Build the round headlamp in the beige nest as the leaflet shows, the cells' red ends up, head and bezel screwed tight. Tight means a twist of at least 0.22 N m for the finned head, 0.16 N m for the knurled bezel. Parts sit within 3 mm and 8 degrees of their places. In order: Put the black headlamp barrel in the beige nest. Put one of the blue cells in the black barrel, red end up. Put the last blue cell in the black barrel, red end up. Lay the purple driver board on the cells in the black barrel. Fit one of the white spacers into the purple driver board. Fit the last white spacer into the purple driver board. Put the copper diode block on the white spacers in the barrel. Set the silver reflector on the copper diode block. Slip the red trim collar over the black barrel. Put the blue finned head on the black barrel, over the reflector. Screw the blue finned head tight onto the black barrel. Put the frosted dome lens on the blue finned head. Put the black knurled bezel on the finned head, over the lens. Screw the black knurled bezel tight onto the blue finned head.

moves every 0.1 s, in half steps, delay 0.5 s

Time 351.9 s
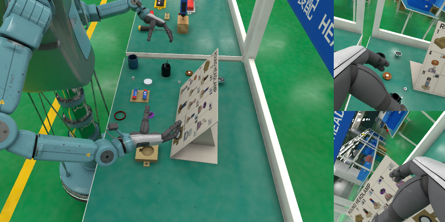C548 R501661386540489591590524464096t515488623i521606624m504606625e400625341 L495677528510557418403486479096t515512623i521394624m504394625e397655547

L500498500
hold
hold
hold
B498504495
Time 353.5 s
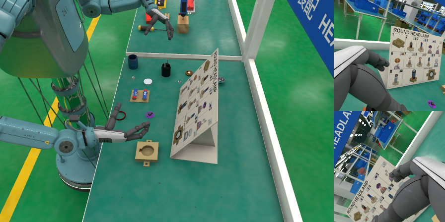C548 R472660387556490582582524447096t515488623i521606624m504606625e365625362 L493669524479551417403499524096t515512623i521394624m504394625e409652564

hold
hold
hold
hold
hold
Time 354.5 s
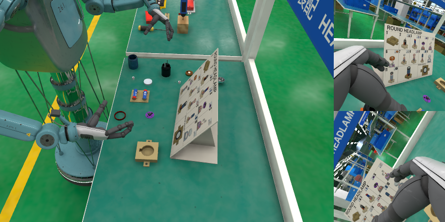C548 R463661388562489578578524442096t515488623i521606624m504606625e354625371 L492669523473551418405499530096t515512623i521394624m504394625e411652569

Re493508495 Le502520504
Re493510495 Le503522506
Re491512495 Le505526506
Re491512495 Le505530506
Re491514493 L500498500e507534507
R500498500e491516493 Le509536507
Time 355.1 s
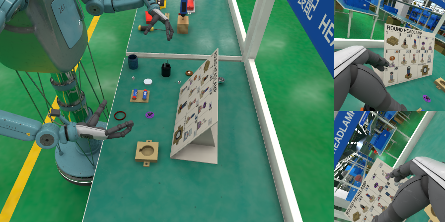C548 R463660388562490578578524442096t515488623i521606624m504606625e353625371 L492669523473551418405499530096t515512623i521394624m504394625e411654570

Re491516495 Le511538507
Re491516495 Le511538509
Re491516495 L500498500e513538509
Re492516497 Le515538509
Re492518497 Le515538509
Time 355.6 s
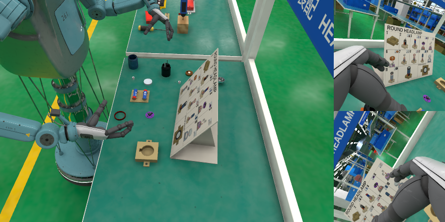C548 R463660388562490578578524442096t515488623i521606624m504606625e351628369 L492669523473551418405499530096t515512623i521394624m504394625e412661571

Re494518499 Le517538509
Re494516499 Le519538506
Re494516499 Le519536506
Re494516501 Le519536508
R500500500e496514500 L500500500e521534508
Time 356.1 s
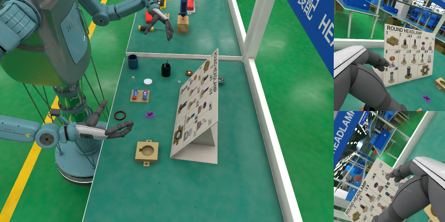C548 R463660388562490578578524442096t515488623i521606624m504606625e349632368 L492668523474551418405499530096t515512623i521394624m504394625e415671573

Re494518505 Le519530506
Re493522509 Le516524505
R500502500e493524509 L500502500e512520505
Re495522509 Le510518503
hold
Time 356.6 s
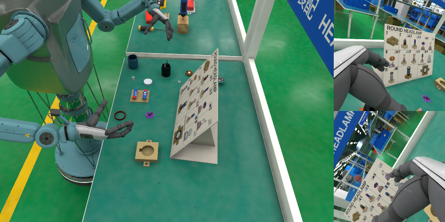C548 R463660388562490578578524442096t515488623i521606624m504606625e347636368 L492668523473551418405499530096t515512623i521394624m504394625e420681576

Re498510504 Le506508501
hold
hold
hold
hold
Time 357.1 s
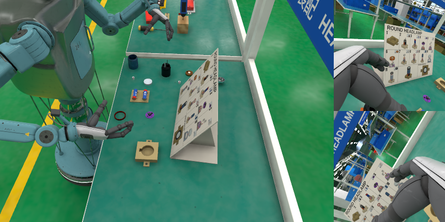C548 R463660388562490578578524442096t515488623i521606624m504606625e345641369 L492669523473551418405499530096t515512623i521394624m504394625e424687577

L510510499504510496500t500496501i500504501m500504500
L520520496509520491500t500490501i500510501m500510500
L530530495513530487500t500496501i500503501m500502500
L536534493517538484500t500484503i500510502m500507500
L537536493518540482500t500497500i500503500m500503500
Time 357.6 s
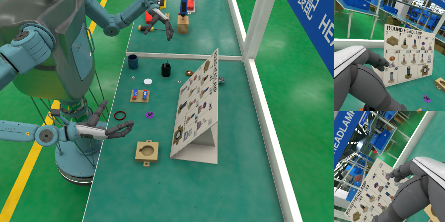C548 R463660388562489578578524442096t515488623i521606624m504606625e345642370 L492669523473551418405499530096t515512623i521394624m504394625e425688577

L537538493518540480500i500503500m500505500
L537540493518540480500i500499498m500503500
L537538493518542480500t500495500i500502500m500504500
L537538493518542482500t500480501i500512501m500509500
L537538493518540482500t500501500i500500499m499500500
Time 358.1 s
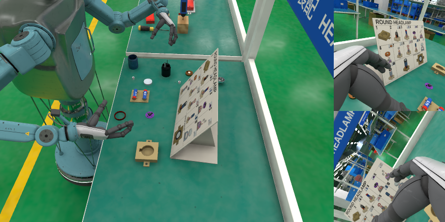C548 R463660388562489578578524442096t515488623i521606624m504606625e345643370 L498675522461562432415504553083t515501626i521404627m504401625e434684577

L535540491518540480500i500497499m500498500
L531540491518538480500
L519538492515530485500
L510532495509520491500m500499500
L502520498
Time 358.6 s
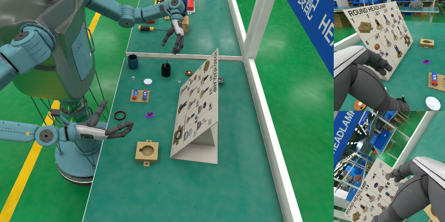C548 R463660388562490578578524442096t515488623i521606624m504606625e345643370 L508686521452578461442505581066t515491626i521411626m504409625e450672572

L500506500502502498500
hold
L500500500
hold
L496510498t500497500i500506500m500505500
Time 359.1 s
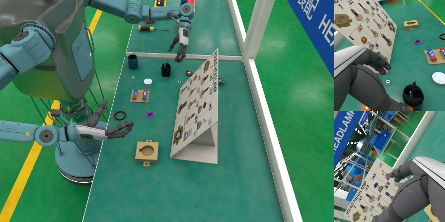C548 R463661388562489578578524442096t515488623i521606624m504606625e345643370 L513695521454587483465500594080t515501625i521405625m504406625e460661563

L488524495500502500500
L479536492t500497500i500506500m500505500
L475540490500502500500t500497500i500506500m500505500
L475542492500502500500t500497500i500506500m500505500
L479540494t500497500i500506500m500505500
L481538494t500497500i500506500m500505500
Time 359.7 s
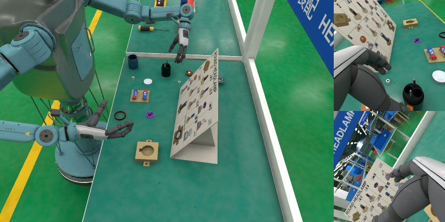C548 R463661388562489578578524442096t515488623i521606624m504606625e345643370 L513697520455588484466500594080t515501625i521406625m504406625e460661563

L485534493t500497500i500505500m500505500
L488530495t500497500i500505500m500505500
L488530497t499497500i500505500m500505500
L492522497t499497500i500505500m500505500
L496512498t500496500i500505500m500505500
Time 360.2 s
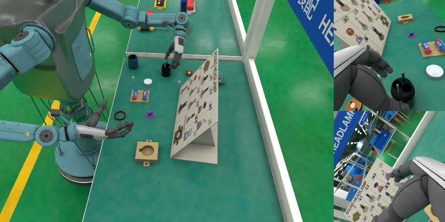C548 R463661388562490578578524442096t515488623i521606624m504606625e345643370 L507707518455588485468500595065t516496625i521417625m504414625e455669563

Li500505500m500505500
Lt500496500i500505500m500505500
Lt500495500i500505500m500505500
Lt500500499i500499500m500505500
Lt500499500i500501500m500501500
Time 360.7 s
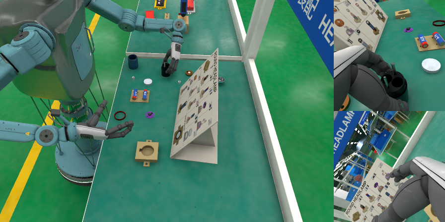C548 R463661388562490578578524442096t515488623i521606624m504606625e345643370 L504715517455588485468500595054t515492625i521424625m504422625e452673563

L500496500t501489499i500507499m500503499
L500480496500498500500t501477497i500513497m500505498
L497466490500492500500t502471495i499517495m500508497
L494464472500478500500
L488472455500464500500t502471494i499519495m500511497
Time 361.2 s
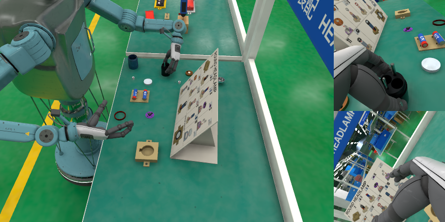C548 R463661388562489578578524442096t515488623i521606624m504606625e345643370 L504715517455588485468500595046t515490625i521429626m504428626e452673563

L483480445500454500500
L481486441500452500500
L481488441498450500500
L481488439498450500500
L483490439498452500500
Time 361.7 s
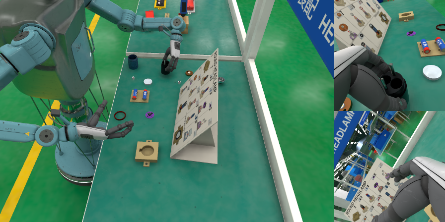C548 R463661388562489578578524442096t515488623i521606624m504606625e345643370 L503711516455588483463500593043t515487624i521430625m504429625e450675564

L483490439500452500500
L481490439500452500500e470524475
L481490443500452500500e480514484
L486492453498462500500e491506491
L491494465498472500500e499502494
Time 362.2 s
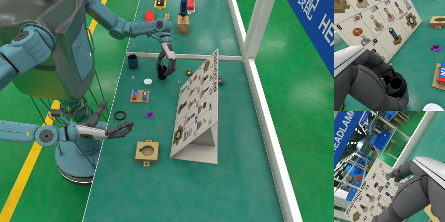C548 R463661388562490578578524442096t515488623i521606624m504606625e345643370 L499706499468588465426500567043t515487624i521430626m503429626e437686564

L494498482e502500498
L497498494500494500500
hold
hold
hold
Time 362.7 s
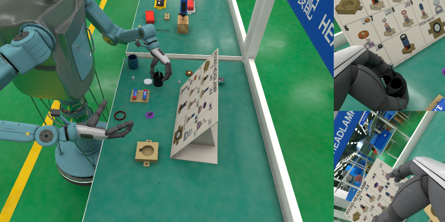C548 R463660388562489578578524442096t515488623i521606624m504606625e345643370 L495703483485588455405500532043t515487624i521430626m503429626e430692558

B500496500
B500487500
B501474500
B501461501
B501450501
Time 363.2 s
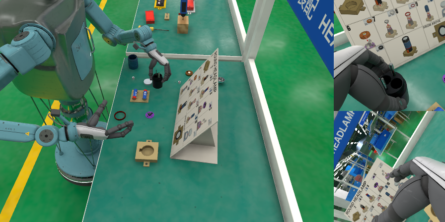C548 R463661388562490578578524442096t515488623i521606624m504606625e345643370 L495703481488588454403500525043t515487624i521430626m503429626e430692557

B501443501
B501440501
B501440501
B502444501
B502451501
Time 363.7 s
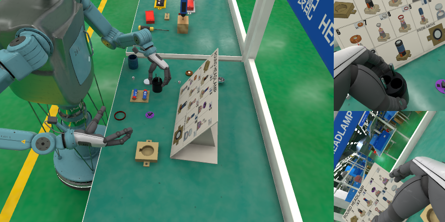C548 R463660378562490578578524442096t515488623i521606624m504606625e345643359 L495703471488588453403500525043t515487624i521430626m503429626e430692547

B501461500
B500473500
B500487500
hold
hold
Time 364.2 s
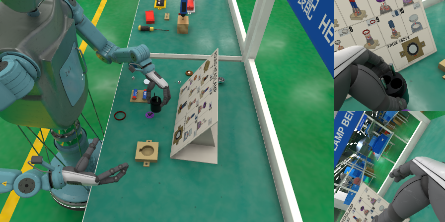C548 R463661345561489578578524442096t515488623i521606624m504606625e345643327 L494703439488588454403500524043t515487624i521430626m503429626e429692515

L500500502
hold
hold
hold
hold
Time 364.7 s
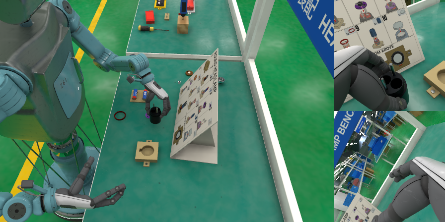C548 R463661333561489578578524442096t515488623i521606624m504606625e345643314 L494703426488588454403500524043t515487624i521430626m503429626e429692502

hold
R504502496498502500500
R511504491494506499500
R519508484492510499500
R524510478488512499500e514516495
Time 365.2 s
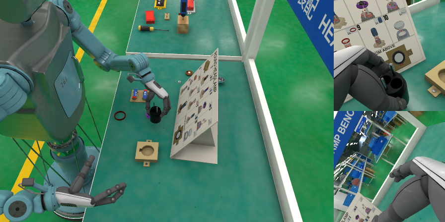C548 R463661333561490578578524442096t515488623i521606624m504606625e345643314 L494703427488588453403500524043t515487624i521430626m503429626e429692503

R530514473484514499500e519518492
R536520469482516502500e526528494
R541526466478518504500e528532494
R544530468475518508500
R546536470473514512500
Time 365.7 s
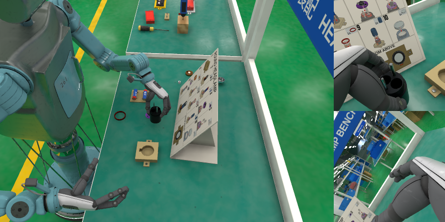C548 R466662331565493576575521437096t515488623i521606624m504606625e346645314 L494703427488588453403500524043t515487624i521430626m503429626e429692502

R548542474471510516500e541532491
R548548480468506523500e547534492
R547550490466500527500e550534494
R544548500464492529500e553528492
R539548509464482531500e557524491
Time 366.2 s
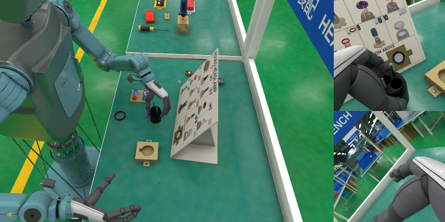C548 R476669322575509565565510424096t515488623i521606624m504606625e353652312 L494703426489588454403500524043t515487624i521430626m503429626e429692502

R532546519464474531500e557520491
R524538528464464531500e559514491
R517530535466456529500e559508491
R509520539470448527500e559502491
R499512540472444522500e557498491
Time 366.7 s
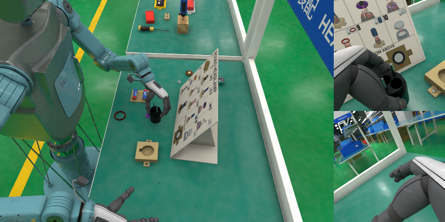C548 R488683319569543558564501423096t515488623i521606624m504606625e365660310 L494703427488588454403500524043t515487624i521430626m503429626e429692502

R491502539473440518500e553494492
R483492538479436514500e552492494
R479484536483434507500e546488494
R476476530486436503500e542486494
R474472524490438499500e538486495
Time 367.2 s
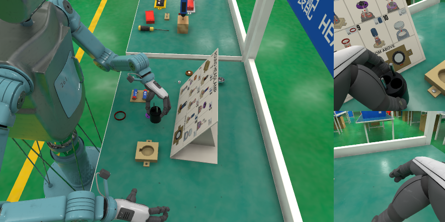C548 R492692327531574560588502452096t515488623i521606624m504606625e381663308 L494703426489588454403500524043t515487624i521430626m503429626e429692502

R474470520494442497500
R475470516496448494500
R479472512498454494500
R481476508499462494500
R484478505499470494500 Li499519494m501511496
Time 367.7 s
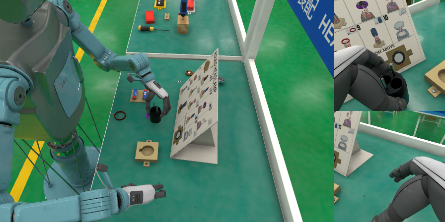C548 R485689336492585552600506507096t515488623i521606624m504606625e394661306 L494703426488588453403500524043t515487624i521430626m503429626e429692502

R488484503500480496500
R494492501500490498500
R498498500
R500500500500498500500
hold
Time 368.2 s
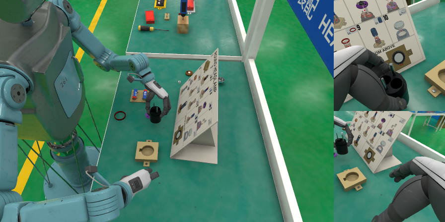C548 R479683339477587543589502545096t515488623i521606624m504606625e401658305 L494703426488588453403500524043t515487624i521430626m503429626e429692502

hold
hold
Le520484528
Le539466555
Le547454562
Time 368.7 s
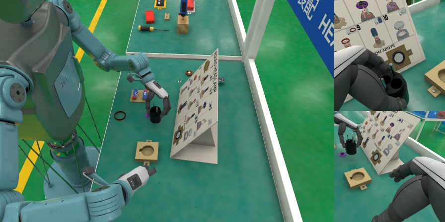C548 R478680339474588540584500554096t515488623i521606624m504606625e402657305 L494703426488588453403500524043t515487624i521430625m504429625e429692502

L500498500e547450556
R500500500 Le546446550
Le546442544
Re498494496 Le543438539
Le541436533
Le540434527
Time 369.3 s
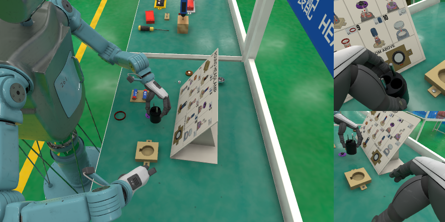C548 R478680339474588540584500554096t515488623i521606624m504606625e402657305 L494703426489588454403500524043t515487624i521430625m504429625e435686511

Le538434521
Le535434515
L497500490500492500500e528460496
L492502475500478500500e516500471
L484502453500466500500
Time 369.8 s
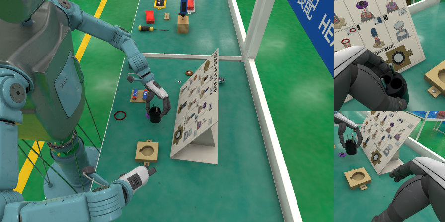C548 R478680339474588540584500554096t515488623i521606624m504606625e402656305 L494703426489588454403500524043t515487624i521430625m504429625e447671522

L481500439500454500500
L478500434500446500500
L478500432500444500500e506530381
L478500430500444500500e501520373
L478500430500444500500e487518367
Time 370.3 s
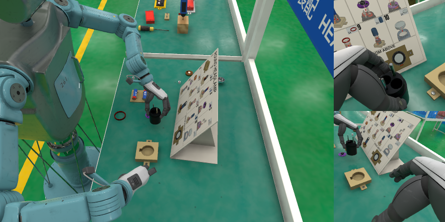C548 R478681339474588540584500554096t515488623i521606624m504606625e402656305 L493703424492588453401500517043t515487624i521430625m504429625e455660522

L476504430500446500500e481508365
L478504430500446500500e477490365
L481510441500454500500e473488388
L487518459500468500500
L492520481500484500500
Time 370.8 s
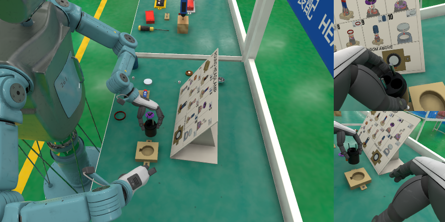C548 R478680339474588540584500554096t515488623i521606624m504606625e402656305 L489704407514588454404500471043t515487624i521430625m504429625e456669495

L497510492500494500500
hold
hold
hold
L508498503504498502500
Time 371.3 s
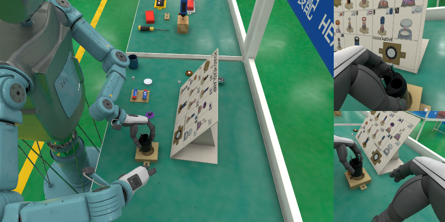C548 R478681339474588540584500554096t515488623i521606624m504606625e402656305 L485706392532588464425500434043t515488624i521430625m504429625e449669465

L514498505506496501500
L512500503504496502500
L504500500
hold
hold
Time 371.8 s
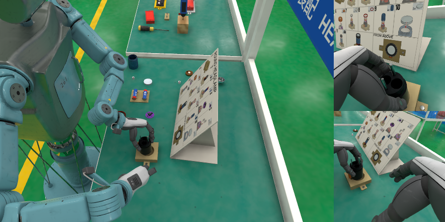C548 R478680339474588540584500554096t515488623i521606624m504606625e402656305 L484707391533588465427500432043t515488624i521430625m504429625e448669463

hold
L500508500
L500516500
L500520500
L500520500
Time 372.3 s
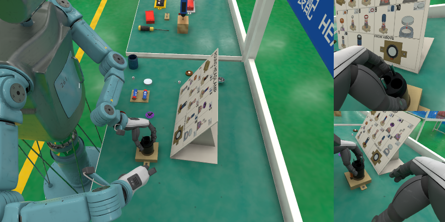C548 R478680339474588540584500554096t515488623i521606624m504606625e402656305 L487707392532589468428501430043t515488624i521430625m504429625e448668461

L500522500
L500520500
L500512500
L500504500
hold
hold
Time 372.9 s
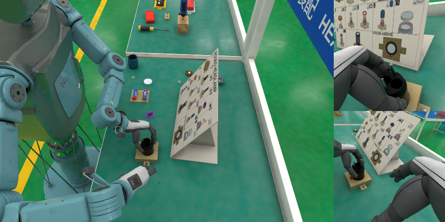C548 R478680339474588540584500554096t515488623i521606624m504606625e402656305 L487711392532589468428501430043t515488624i521430625m504429625e447670461

Rm500499500
Ri498500500m500485500
Ri496500500m500453485
Ri495500500m501444465
Ri496500500m502456453
Rm502480463
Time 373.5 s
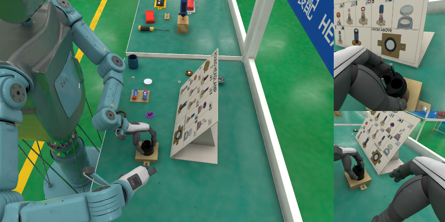C548 R478680339474588540584500554096t515488623i521606624m504606625e402656305 L487714391532589468428501430043t515488624i521430625m504429625e446671461

hold
Rm501498493
Rm500500498
Rt500505501i500490501m500500499 Lt501485499i499510498m501505499
Rt500511501i500484501 Lt501500500i500501500m500501500
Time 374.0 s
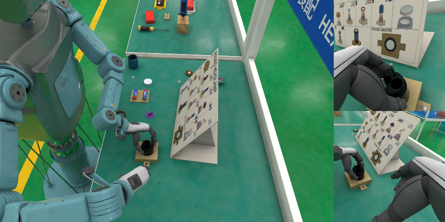C548 R478680339474588540584500554073t515488623i516605624m505546586e402656305 L487714391532589468428501430043t515488624i521430625m504429625e446671461

Rt500511501i500484501 Lt500501500i500499500m500499500
Rt500513500i500487500 Lt500501500i500498500m500498500
Rt500512500i500487500 Lt500501500i500498500m500498500
Rt500513500i500487500 Lt500502500i500497500m500497500
Rt500513500i500488500 Lt500506500i500489500m500489500
Rt500512500i500490500 Lt500504500
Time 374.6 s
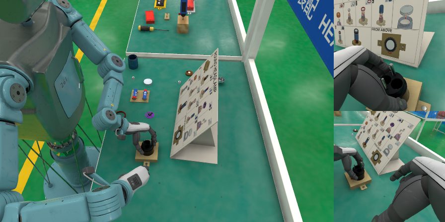C548 R478680339474588540584500554062t515493624i516596625m506543575e402656305 L487714391532589468428501430044t515489625i521430626m504429626e446670461

R499504514502504500500t500510500i500496500 L496490502t500501500
R495512541504508502500t500509500i500497500 L489468509t500496500
R490520569506510501500t500505499i500492499m500500499 L485450517e520488518
R488524591510512501500t500499500i499499500m500501500 L484440523500504500500t500496500
R489528603512516503500t500499500 L485440531500512500500e534482541
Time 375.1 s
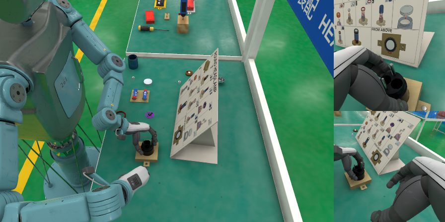C548 R478680339474588540584500554033t515511624i516576625m506543575e402656305 L487714391532589468428501430053t515492625i521425626m504424626e446670461

R487530607510516503500t501512498i501491498m500500499 L488442545500526500500e548472568
R487530609510516503500t500501500i500501500m500499500 L493452557500540500500e546480594
R487530609512518503500t500504499i500496499 L497462564500548500500e534488614
R485530610512518503500t499496501i499506501m500500501 L501470564500550500500e524486620
R485530610510516501500 L503474562500552500500e518478623
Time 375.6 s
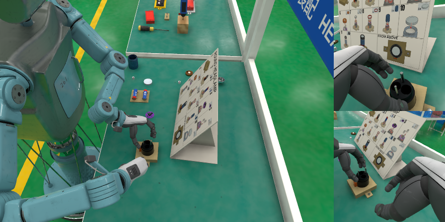C548 R476684353476586546588499548017t515523624i516567625m506543574e399661306 L484705395532589467427501431059t515491625i521417626m504416626e449669465

R485532610510516501500 L505478560500552502500e508472624
R487532607512518503500 L505480560498552502500e498466625
R487530607512518503500 L505478558498552500500e488460621
R487530609510516503500 L503480558498552500500e479456614
R485530610510516501500 L505478558500552502500
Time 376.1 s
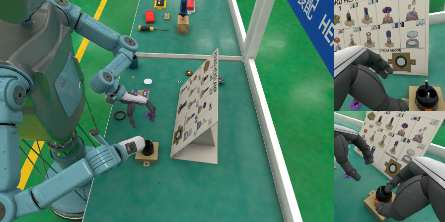C548 R473692382482580557594498533013t515526624i515566624m506543574e396671313 L482693409519589458408501460058t515490625i521417626m504416626e459664489

R485532608510516501500 L505478558500554502500
R485532608510518503500 L505478558498554502500
R487532609510518503500 L505480558498552502500
R487530609510516503500e467526607 L504480550498546502500
R487532607508516503500e481514584 L503484538498536500500
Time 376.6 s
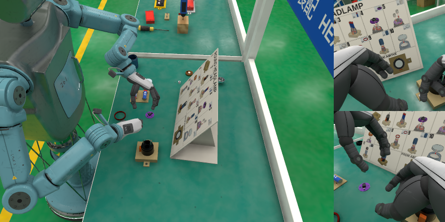C548 R469700411489573567598497519017t515524624i515569625m506543575e396689332 L482687424498588453400501507058t515490625i521417626m504416626e458655521

R488530595508514501500e497506554 L502490524498524500500
R492526575506510499500e505504536
R496520545504506500500e502502524 L498500502
R498510518e499500512
hold
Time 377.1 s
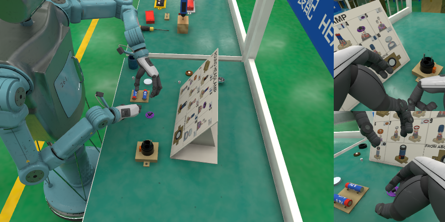C548 R466707440498566575600499504017t515524624i515569625m506543575e388700360 L482682439476588459414500551058t515490625i521417626m504416626e450642541

L500500500
hold
hold
hold
R503512514
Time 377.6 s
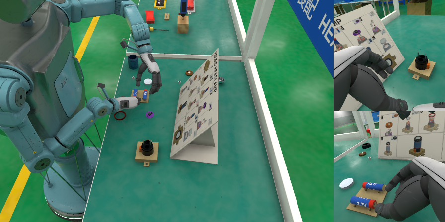C548 R464713457504562578600500496017t515524624i515569625m506543575e387701370 L482680442472588461419500559058t515490625i521417626m504416626e449640543

R504524528
R503528534
R503528532
R502526526
R502522520
R499514512
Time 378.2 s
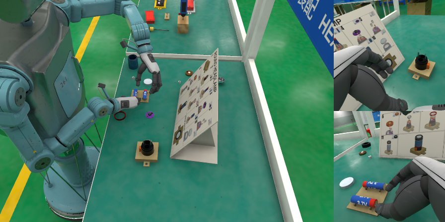C548 R465715459503562578600500496017t515524624i515569625m506543575e387701371 L482680442472588461419500559058t515490625i521417626m504416626e449640543

hold
hold
R500500500
hold
Rt500505500i500496500
